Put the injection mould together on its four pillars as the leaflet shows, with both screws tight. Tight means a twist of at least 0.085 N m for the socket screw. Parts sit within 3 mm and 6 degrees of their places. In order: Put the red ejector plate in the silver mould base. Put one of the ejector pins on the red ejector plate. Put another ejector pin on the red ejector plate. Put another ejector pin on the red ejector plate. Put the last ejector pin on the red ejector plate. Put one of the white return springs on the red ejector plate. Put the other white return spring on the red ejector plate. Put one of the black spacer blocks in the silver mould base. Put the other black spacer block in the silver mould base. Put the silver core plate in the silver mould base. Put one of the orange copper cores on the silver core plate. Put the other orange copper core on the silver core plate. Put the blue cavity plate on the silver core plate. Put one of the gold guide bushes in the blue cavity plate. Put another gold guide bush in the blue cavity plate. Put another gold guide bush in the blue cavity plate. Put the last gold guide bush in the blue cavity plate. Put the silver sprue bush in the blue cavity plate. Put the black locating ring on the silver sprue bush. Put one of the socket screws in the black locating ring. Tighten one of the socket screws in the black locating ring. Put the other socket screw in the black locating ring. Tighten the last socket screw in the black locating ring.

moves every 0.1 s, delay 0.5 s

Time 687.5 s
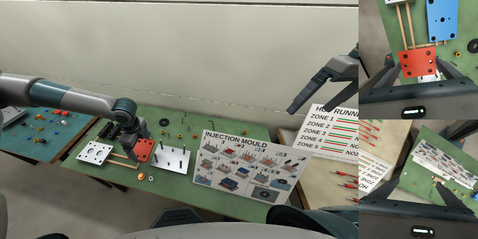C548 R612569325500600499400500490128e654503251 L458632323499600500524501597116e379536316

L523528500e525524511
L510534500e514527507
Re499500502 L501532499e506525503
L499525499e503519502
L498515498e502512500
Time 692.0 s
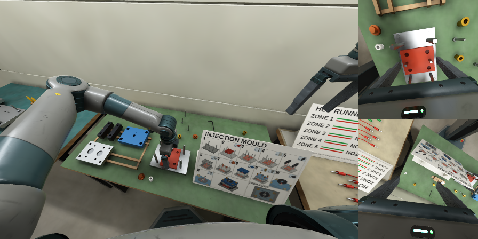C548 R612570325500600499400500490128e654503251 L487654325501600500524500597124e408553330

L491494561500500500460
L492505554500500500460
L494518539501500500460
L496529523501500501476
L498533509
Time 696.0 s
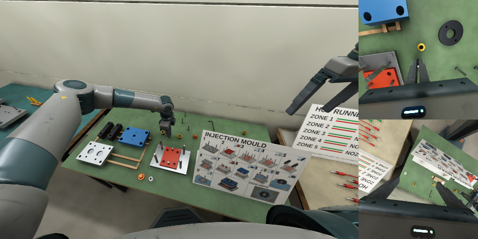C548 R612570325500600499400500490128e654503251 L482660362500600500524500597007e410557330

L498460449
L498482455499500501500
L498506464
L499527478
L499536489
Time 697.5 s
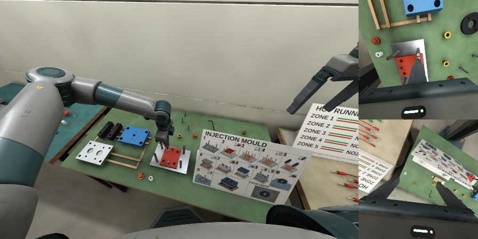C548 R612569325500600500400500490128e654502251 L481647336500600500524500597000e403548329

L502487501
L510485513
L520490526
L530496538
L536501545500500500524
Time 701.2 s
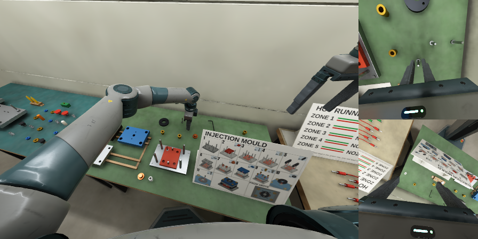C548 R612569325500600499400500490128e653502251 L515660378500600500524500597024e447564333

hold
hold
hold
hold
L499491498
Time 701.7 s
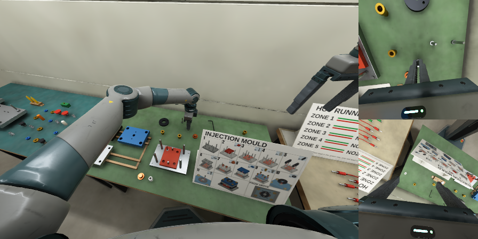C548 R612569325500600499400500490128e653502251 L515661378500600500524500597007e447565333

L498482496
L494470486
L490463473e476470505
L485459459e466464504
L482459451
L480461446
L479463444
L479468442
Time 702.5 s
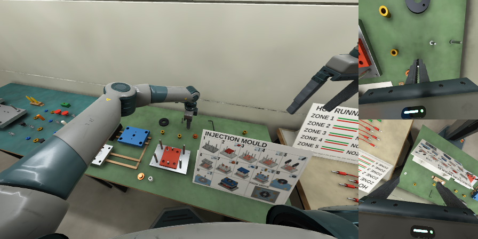C548 R612569325500600499400500490128e653502251 L514654376500600500524499597006e442559334

L478473440
L477482437
L477490436e477485495
L477504437e483495496
L479517440e489508498
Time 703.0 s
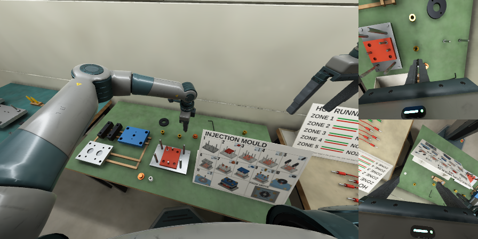C548 R612569325500600499400500490128e654502251 L507638355501600501524499597006e426544334

L480530446
L484536454
L488535468
L494527482
L497516492
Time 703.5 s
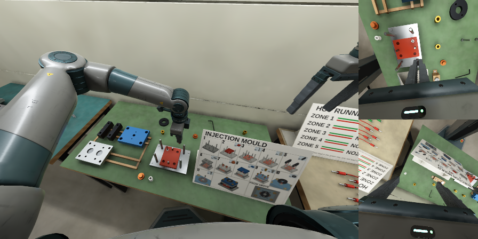C548 R612568325500600499400500490128e654502251 L497633329500600501524499597006e416538332

hold
hold
hold
hold
hold
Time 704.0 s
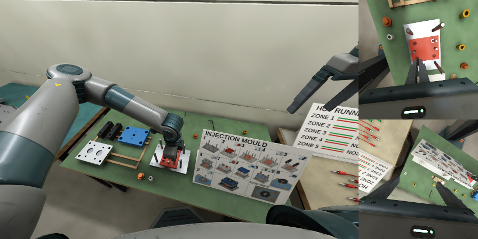C548 R612568325500600499400500490128e654502251 L492646314500600500524500597006e415549332

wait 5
L499503499
L499507499
L499510499
L499510499
L499508499
L499505499
L499502499
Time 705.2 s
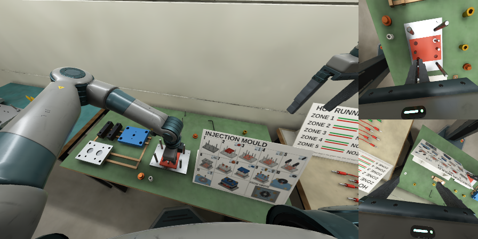C548 R612568325500600499400500490128e654502251 L492648314500600500524500597006e415550332

hold
L499500499
hold
hold
L499503499
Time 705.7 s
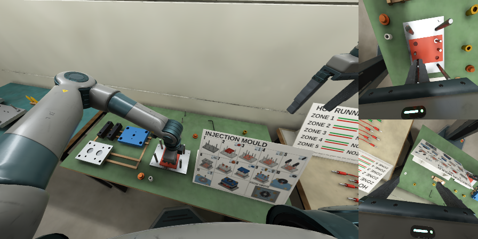C548 R612568325500600499400500490128e654502251 L492652314500600500524500597006e415553332

L499506499
L499506499
L499503498500500500510
hold
hold
hold
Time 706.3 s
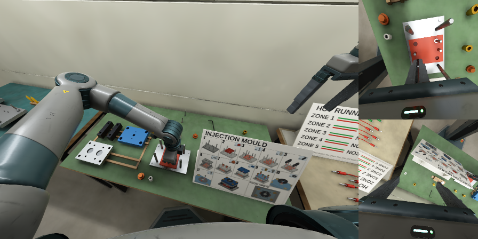C548 R612568325500600499400500490128e654502251 L492653314500600500524500597006e415553332

hold
hold
L500498499
L500491499e501490501
L500480500
L499463500
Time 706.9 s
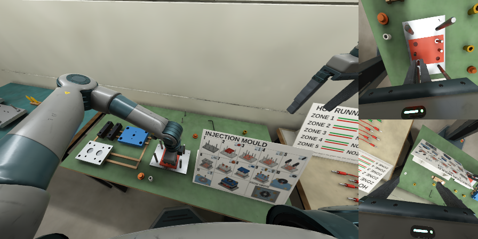C548 R612569325500600499400500490128e654502251 L492654314500600500524500597016e415555332

L499451502
L501456515
L504471532
L507488550e503490500
L509497561500500500508
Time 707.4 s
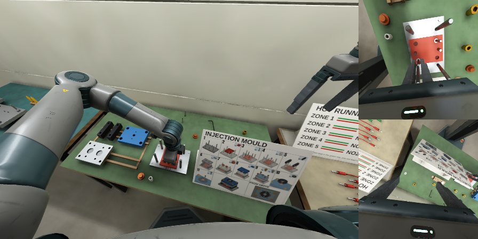C548 R612569325500600499400500490128e654502251 L492651314500600500524500597016e415552332

L510500566
L510501567
L510502567
L509504567
L509507567
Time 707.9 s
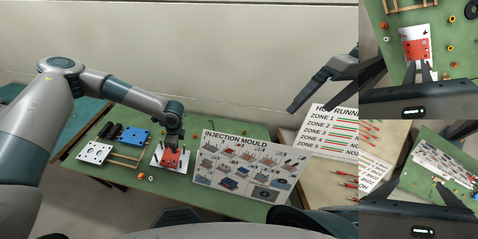C548 R612569325500600500400500490128e654502251 L494637329500600500524501597018e414541332

L509510567
L510513567
L510514566
L509513563
L508512559
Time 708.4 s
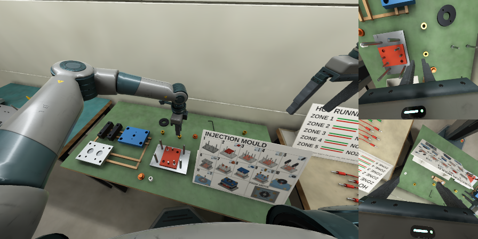C548 R612569325500600500400500490128e654503251 L498639355500600499524501597024e419545333

L506512545
L504511530
L502509515
L500504506
hold
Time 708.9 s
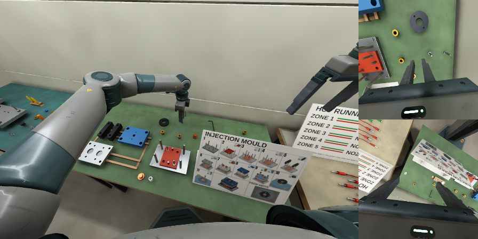C548 R612569325500600499400500490128e654502251 L503644384500600498524502597024e435554334

hold
hold
hold
hold
hold
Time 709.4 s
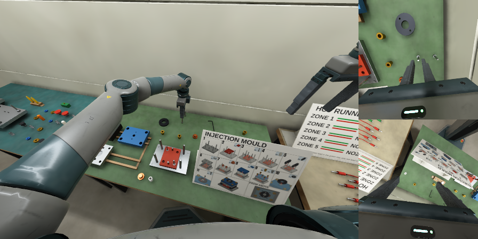C548 R612569325500600499400500490128e654502251 L504648395500600499524500597024e448560333

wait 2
L499504498
L499509498
L499516498
L499518499
L499520498
L499520498
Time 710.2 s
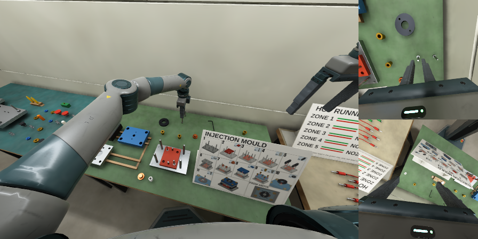C548 R612569325500600499400500490128e654502251 L504648395500600500524500597024e448560333

L499518498
L499515498
L499509499
L499503499
hold
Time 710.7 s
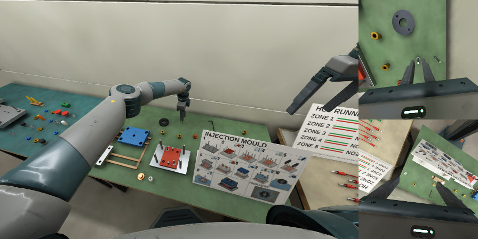C548 R612569325500600499400500490128e654502251 L504656395500600500524500597024e450564333

hold
L499499498500500500476
hold
hold
hold
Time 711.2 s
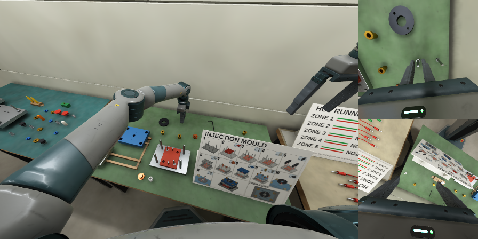C548 R612569325500600499400500490128e654502251 L504661395500600500524500597024e452568332

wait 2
L499491498
L498484496
L494475485
L489472471
L482473455e445469506
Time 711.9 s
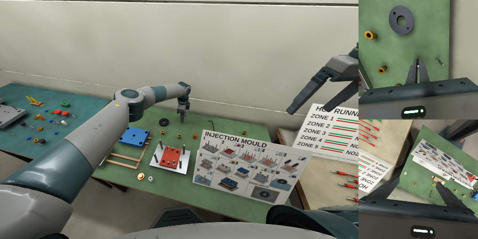C548 R612569325500600499400500490128e654502251 L504661395500600500524500597007e453568332

L479475445e445469503
L478477439
L478478438
L478479438
L478479439
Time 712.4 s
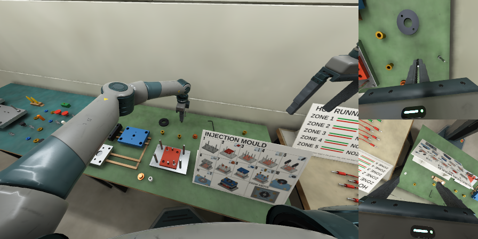C548 R612569325500600499400500490128e653502251 L502652388500600501524499597007e439559334

L478479438
L477479439
L477481438e470481491
L477485438e474483491
L478496438
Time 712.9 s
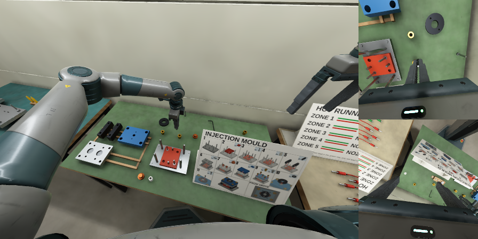C548 R612569325500600499400500490128e654502251 L493643362500600501524499597007e417547333

L478509440
L480521444
L482527451
L487527465
L493522480
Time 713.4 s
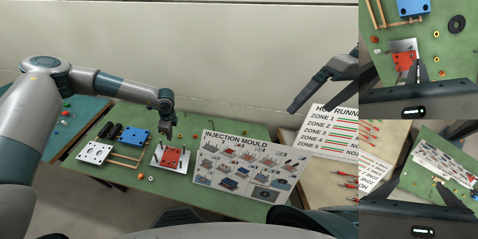C548 R612569325500600499400500490128e654502251 L484636336500600501524499597007e404539329

L497514491
hold
hold
hold
hold
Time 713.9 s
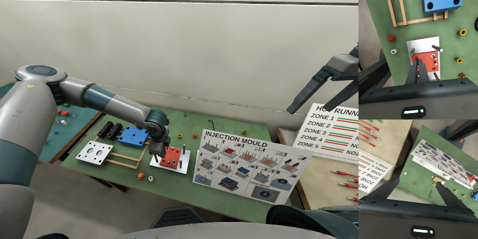C548 R612569325500600499400500490128e654502251 L477645319500600500524500597007e399545327

hold
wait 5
L499503499
L499507499
L500510499e503507501
L500510499e502506501
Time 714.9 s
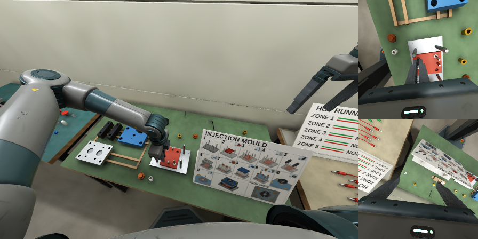C548 R612569325500600499400500490128e654502251 L477648318500600500524500597007e399548327

L500508499e504505501
L499506499e501505500
Le500503500
hold
hold
L499499499501500500500
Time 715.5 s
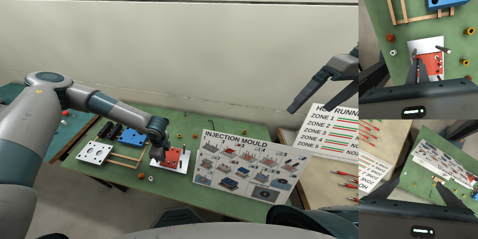C548 R612569325500600499400500490128e654502251 L477652318500600500524500597007e400551328

hold
hold
L499503499
L499506499
L499506499
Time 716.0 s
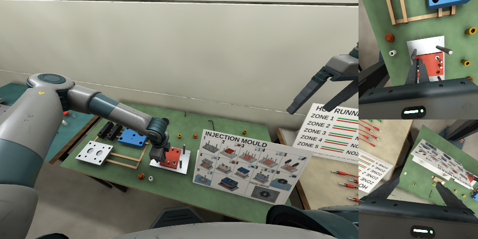C548 R612569325500600499400500490128e654502251 L477653318500600500524500597007e400552328

L499503499500500500510
hold
hold
hold
L499498499
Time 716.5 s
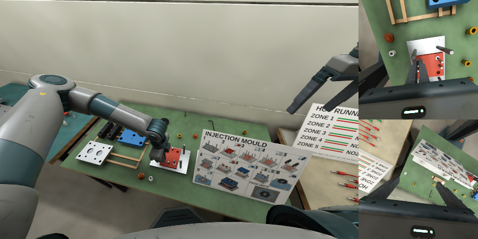C548 R612569325500600499400500490128e654502251 L477654318500600500524500597007e400553328

L499491499
L499481499
L500464499
L498449499e493462497
L488441500e483453491
L475442501e470453483
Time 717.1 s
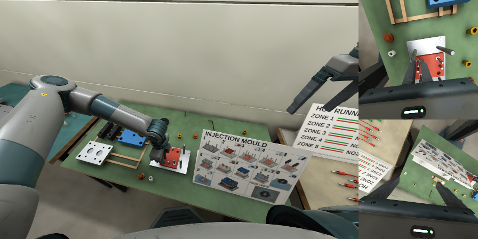C548 R612569325500600499400500490128e654502251 L477654318500600500524500597017e400553328

L460449502e456460474
L449456503e448469466
L443461505e444474460
L441463505e443477455
L442463505e446480452
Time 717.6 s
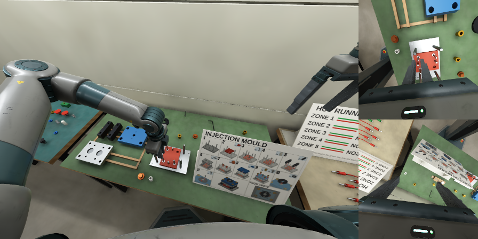C548 R612569325500600499400500490128e654502251 L473634318500600501524499597017e394537325

L442463504e451484450
L442463504e453488448
L442463504e457491447
L441463505e462494448
L441463505e467496450
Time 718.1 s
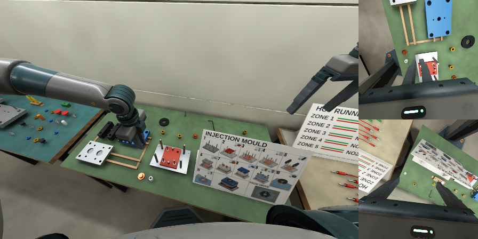C548 R612569325500600499400500490128e654502251 L453618320500600501524499597017e375527311

L441463505e471498452
L442463505e475500455
L443464504e480502460
L446466504e484502466
L459477503
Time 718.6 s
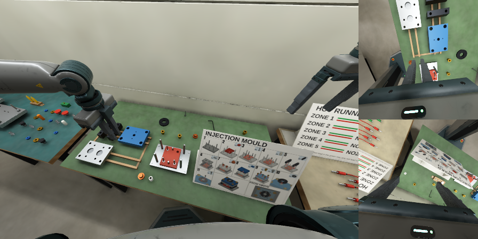C548 R612569325500600499400500490128e654502251 L426600323501600501524499597017e351521283

L473488502
L487497501
hold
hold
hold
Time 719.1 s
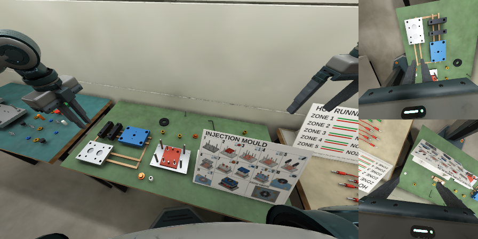C548 R612569325500600499400500490128e654503251 L403586325501600501524499597017e342522265

hold
hold
hold
R499500501501499500500
R498500503502498500500
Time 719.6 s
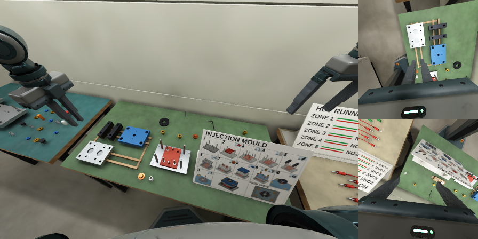C548 R612569325500600499400500490128e654502251 L399585326500600500524500597017e341523264

R497501505503497501500e499499501
R497501507504496501500e499499500
R496501509506495501500e499499499
R494501512507493502500e500499500
R493501515509492502500e500499500
R492502517510491502500e500500500
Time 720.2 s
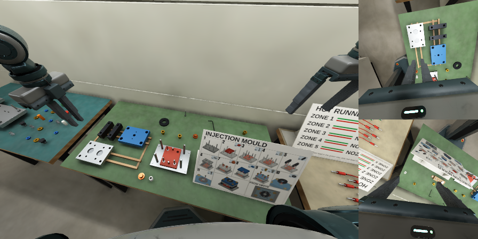C548 R612569326500600501401500489128e654503252 L399585326500600500524500597017e341523264

R491502519511490502500e500500499
R489500521512489502500e500500499
R488499523513487501500e500499499
R486497524515486501500e500500499
R485496525516484501500e501501498
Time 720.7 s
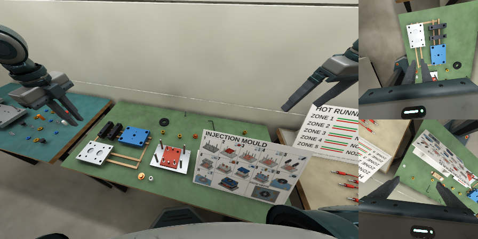C548 R610570332497599510402499480128e654502251 L399585326500600500524500597017e341523264

R483494526517483501500e501501498
R482492527519482501500e501503498
R480490527520481500500e501501497
R477487526522480499500e500501497
R475484525523479499500e500501497
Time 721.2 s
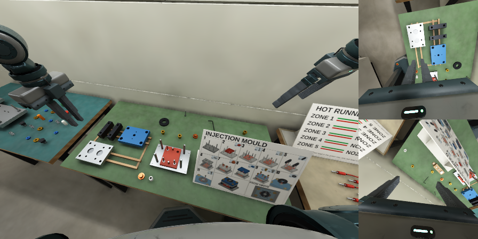C548 R604570343491595529409504460128e654502250 L399585326500600500524500597017e341523264

R472480524524478498500e501502497
R470477522525478498500e502503498
R469474521527477497500e502504499
R469469521530477497500e505509498
R470463521533478498500e507516499
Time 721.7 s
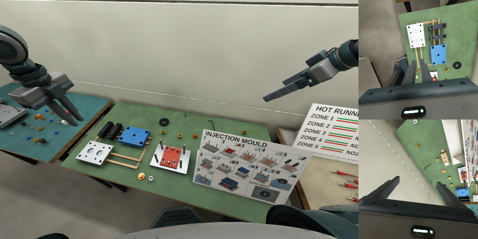C548 R595566355479583552424520438128e654502249 L399585326500600500524500597017e341523264

R473457522536480499500e511526502
R478456521536483501500e513535505
R483456518535485502500e515543507
R487457514533487502500e515548508
R490457509534488502500e513553511
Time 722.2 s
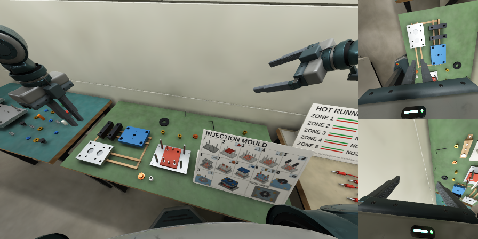C548 R582555366461559571449550430128e656504247 L399585326500600500524500597017e341523264

R492458504535488501500
R492461500536488500500
R491466496535489499500
R487471494533490499500
R481476492532490498500
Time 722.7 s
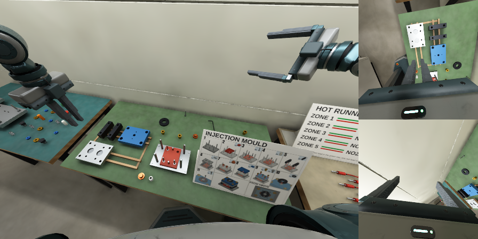C548 R574536374443518580462581455128e661520249 L399585326500600500524500597017e341523264

R474479489531489496500
R467483486531488495500e492547536
R461486482532488494500e488541540
R455489479532487494500e484535545
R450493476532486493500e481530548
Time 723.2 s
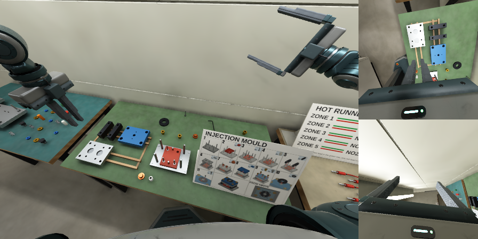C548 R570523373431483570468594491128e664540254 L399585326500600500524500597017e341523264

R445496474532485491500e478524551
R441501471532485490500e475517553
R438504468532484489500e472510555
R437509466532484489500e470505554
R437513464532483488500e468498554
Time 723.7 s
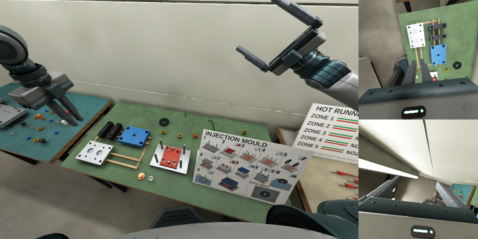C548 R553516366417461539474590534128e659562273 L399585326500600500524500597017e341523264

R439518464532483487500e466494552
R441522463532483485500e464488551
R444527464532483484500e464482548
R447531465532483484500e464476545
R452535468532483483500e462470543
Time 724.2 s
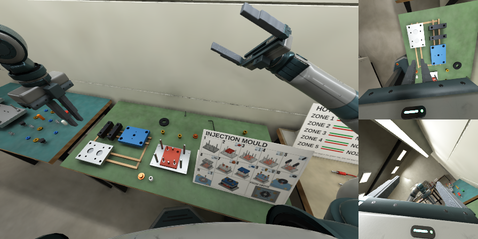C548 R529518354407464503475572565128e650567291 L399585326500600500524500597017e341523264

R458537472531482483500e461467540
R464540476530483482500e459465537
R470541481530483481500e461465532
R476541486529484481500e461462528
R482540491529484481500e462460524
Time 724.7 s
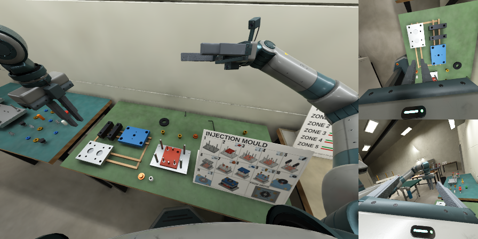C548 R502531338407496465466537586128e632559316 L399585325500600500524500597017e341523264

R487539496527485481500e463459520
R492537501527486480500e464458516
R497533506526487480500e464458513
R501529510525488481500e465459510
R504525514523489481500e467461507
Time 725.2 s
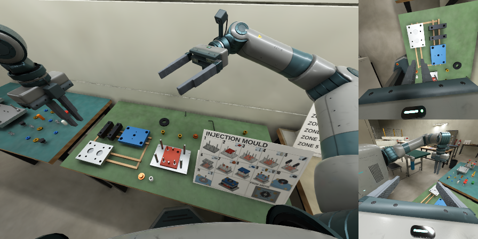C548 R489549330423539450449510585128e616544330 L400585325500600500524500597017e341523263

R507520516522490482500e468463505
R509516518521490482500e469465503
R511512520519491483500e471467501
R512509520518492483500e473469499
R512505520517494484500e475471498
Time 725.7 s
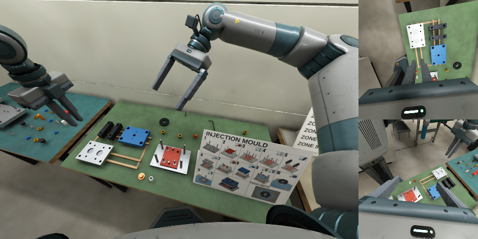C548 R487563334449575458433496574128e601526335 L400585325500600500524500597017e341523263

R512502519515494486500e477474497
R512500518514495487500
R512498517512496488500
R511497516511497490500
R509496514509497491500
